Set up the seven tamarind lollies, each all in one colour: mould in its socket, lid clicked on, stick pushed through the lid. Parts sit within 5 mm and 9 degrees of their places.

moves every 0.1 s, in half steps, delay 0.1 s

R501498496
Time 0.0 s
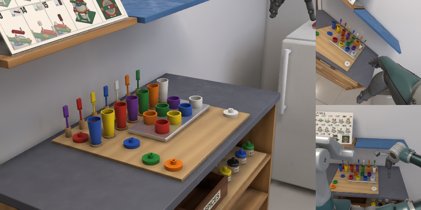C523 R598571585501600499413501549096t515488623i521606624m504606625r487607622l472604602e702522584

hold
Ri501500500r500489501l500498501
Ri502500500m501500500r500458494l502476507
Rm502500500r502436467l506446496
Rm502500500r503448447l507438468
Ri501500500r502475456l504461454
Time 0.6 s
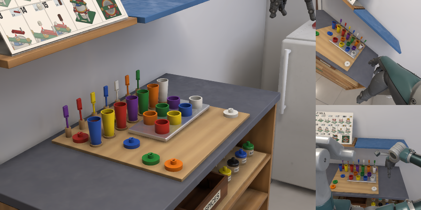C523 R598571585501600499413501549096t515488623i523605624m505606625r488551604l476564606e702522584

Rl502488462
hold
Rr500501495l501500494
Rr500500498l500500498 B503503500
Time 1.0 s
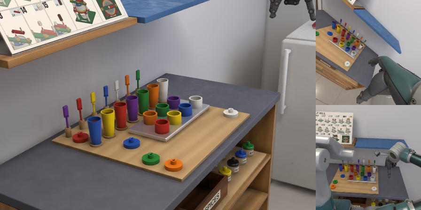C523 R598571585501600499413501549096t515488623i524605624m506606625r490539571l479539561e702522584

Rr500500498 B511509500
Rr500500498 B523518500
Rr500500498 B535527500
Rr500501499 B544535500
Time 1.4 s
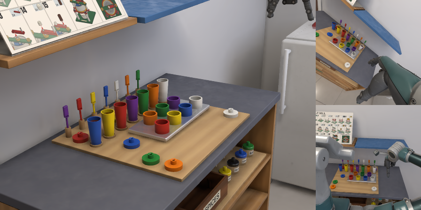C523 R593570584500600499413501549096t515488623i524605624m506606625r490540567l478539560e692521582

Rr500501499 B549540500
B551541500
B550540500
B545536500
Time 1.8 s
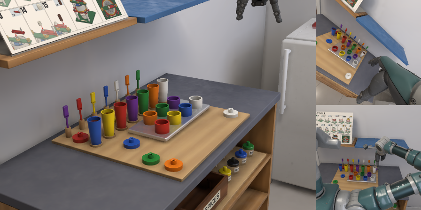C523 R569571580501600499413501549096t515488623i524605624m506606625r490540566l478539560e673521579

B538530499
R505498497 B528522499
B517513500
hold
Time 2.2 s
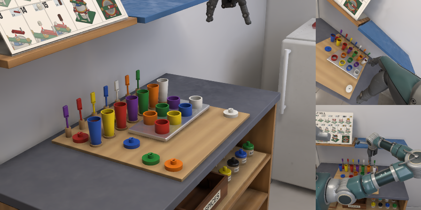C523 R549571578501600499413501550096t515488623i524605624m506606625r490540566l478539560e654523576

hold
hold
hold
hold
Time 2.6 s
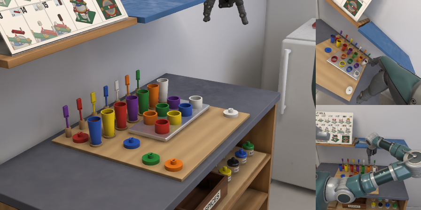C523 R548570578501600499413501550096t515488623i524605624m506606625r490540566l478539560e652523576

hold
hold
hold
hold
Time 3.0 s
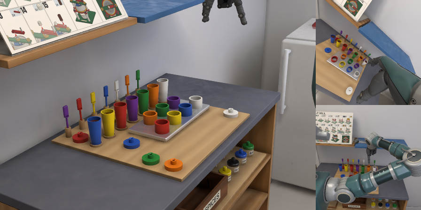C523 R547571577501600499413501549096t515488623i524605624m506606625r490540566l478539560e651522576

R500500498
R503502505500502500500
R509506514500506502500
R515510526497510503500
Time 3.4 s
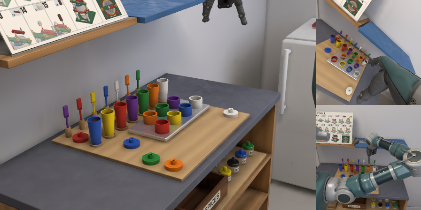C523 R547571578501600499413501550096t515488623i524605624m506606625r490540566l478539560e651522576

R518518532497512505500
R520526539495514505500
R521536543495516505500
R519544545492518507500
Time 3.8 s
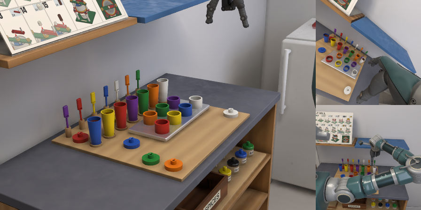C523 R551574585498600497417500556096t515488623i524605624m506606625r490540566l478539560e655531578

R514554540492518507500e512596519
R504564531491516504500e499608522
R493574523491512502500e489614524
R477580511489510502500
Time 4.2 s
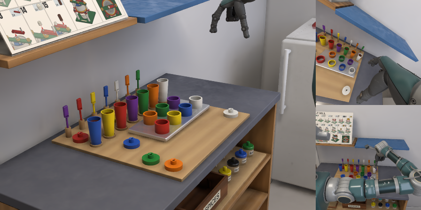C523 R553585593493599491425500566096t515488623i524605624m506606625r490540566l478539560e658549582

R462582496489508502500e459614518
R443582478491504502500e448594513
R430574463496500501500e434582511
R416568445496494501500e412592508
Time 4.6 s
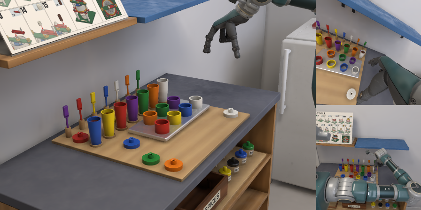C523 R545603593490598484428504570096t515488623i524605624m506606625r490540566l478539560e646578586

R406556435500492500500e401580505
R400544421504488501500e392568499
R398528411508486502500e385554494
R400514405512484503500e384540489
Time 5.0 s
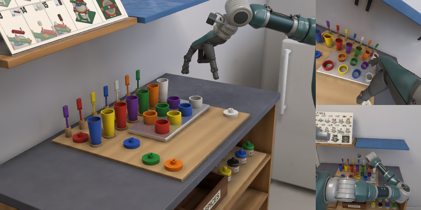C523 R526614579491598483424504565096t515488623i524605624m506606625r490540566l478539560e623592586

R402504401516484503500e383528485
R411494401518484504500e387510484
R420486403517484506500e396502480
R433480410517486506500e407496478
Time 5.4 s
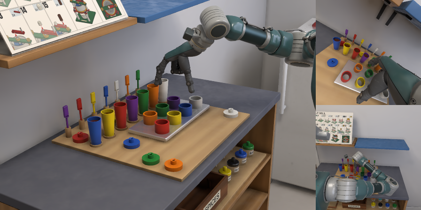C523 R508616563491599492418498557096t515488623i524605624m506606625r490540566l478539560e605596584

R444478418517486506500e419494479
R454478429517488508500e431490479
R464480441515490507500e445488482
R473484453511494504500e458490485
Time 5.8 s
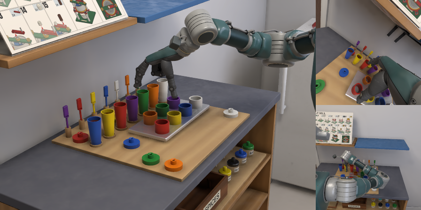C523 R495611546487599504413486547096t515488623i524605624m506606625r490540566l478539560e585594578

R482488468507496504500e471492490
R492494480
hold
hold
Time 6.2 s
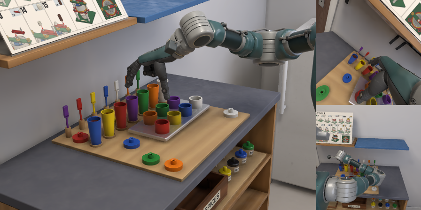C523 R492609540485598508412483544096t515488623i524605624m506606625r490540566l478539560e581593577

hold
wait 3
R503498495
hold
hold
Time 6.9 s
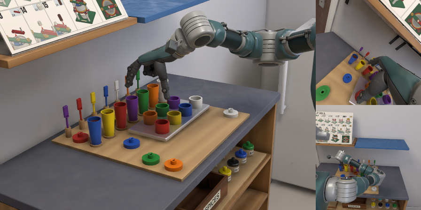C523 R492609540484598508412483544096t515488623i524605624m506606625r490540566l478539560e581593577

hold
R480508506t500504501i500493501m500496500
R460520516t500510501i500487501m500490500
R433538529t500511501i500486501m500488500
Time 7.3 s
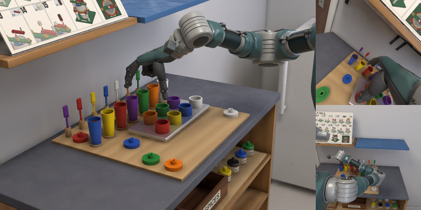C523 R488611542484598507412483544093t515492624i524598626m506602625r490540566l478539560e580593576

R416550537500498500500t500512500i500488500m500488500
R405552541t500512500i500489500m500488500
R405548541t500513500i500489500m500488500e459498473
R421536534502500500500t500507500i500496500m500489500
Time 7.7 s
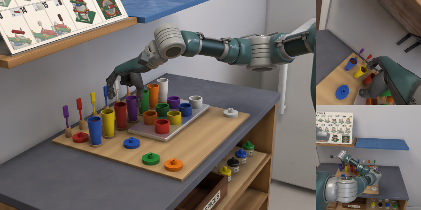C523 R470621550485599507411484543062t515507624i524583626m506586625r490540566l478539560e573595571

R442524524t500505500i500496500m500495500
R469514512t500504500m500496500
Rt500508499i500495499m500497499r500500499l501500499
Rt500501500i500499500m500498500r500499500l501500500
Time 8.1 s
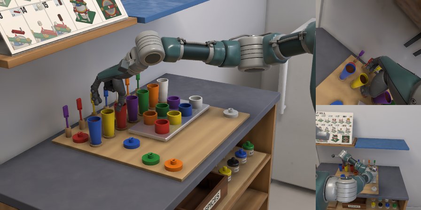C523 R462625554485599508411483543050t515514624i524579625m506580625r490540566l479539560e568594568

Rt500505500i500497500m500497500r501500500
Rt500498500i500502500m500501500r500500501
Rt500499500
Ri500502500
hold
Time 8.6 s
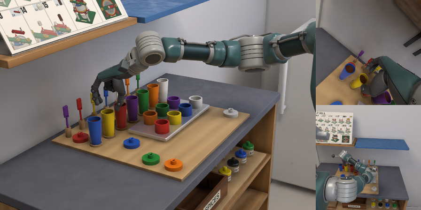C523 R462625554485599508411483543048t515515624i524579625m506579625r490540566l479539560e569594568

hold
R498516498
R496534499
R498540500500500502500
R500530500t500503500i500497500m500498500
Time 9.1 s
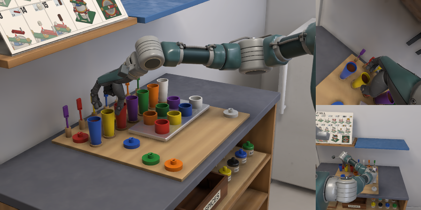C523 R462630554485599507412483543050t515515624i524579625m506580625r490540566l479539560e569596567

R500518498t500509500i500492500m500492500
R501510496t500512500i500488500m500489500
Rt500511500i500488500m500489500
Rt500499500i500500499m500501500
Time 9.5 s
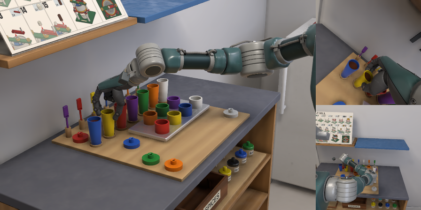C523 R461633554484598507412482543034t515522625i524570626m506571625r490540566l479539560e570598566

Rt500505499i499500499m500500499r500500498l500500499
R500500498t501512497i499498499m500498498r500500497l500500497
Rt501513497i499495499m500495498
Rt501513497i500492499m500492498r500500497l501500497
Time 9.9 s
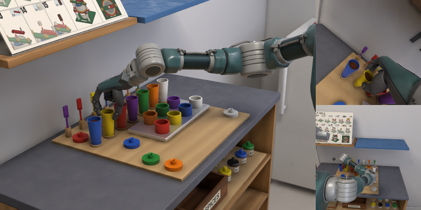C523 R461633554484598507412482543033t515524624i523571625m506573625r490540564l479539557e570598566

Rr500500497l501501497
R503492497
R507480497r500500497l500500498
R518472500r500500497l500500498
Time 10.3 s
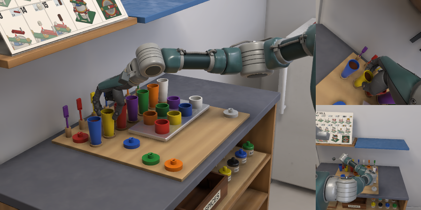C523 R462631554484598507412482543032t515524624i524570625m506572625r490540561l479540555e570598567

R536470502
R559470502
R579468505r500501498l500501498e555492540
R590466509e566488545
